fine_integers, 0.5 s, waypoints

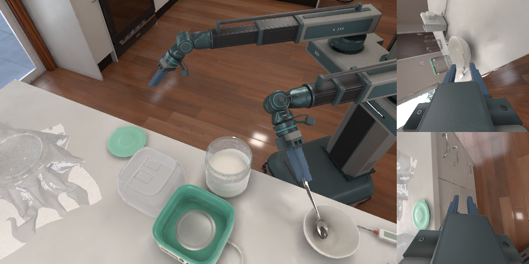R 888 -313 973, 63 -10 -77, -71 -48 -52, 20. L 564 328 1030, -3 85 -53, 1 -53 -85, 33. Camera 962 619 1763, -17 -60 -78, -95 32 -4
88760,-31347,97331,-23231,14407,-9126,2028,56421,32782,102997,-21322,-323,242,3328

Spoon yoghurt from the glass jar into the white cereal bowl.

88758,-31357,97320,-23232,14411,-9130,2028,56360,34716,101676,-21989,-365,178,3328
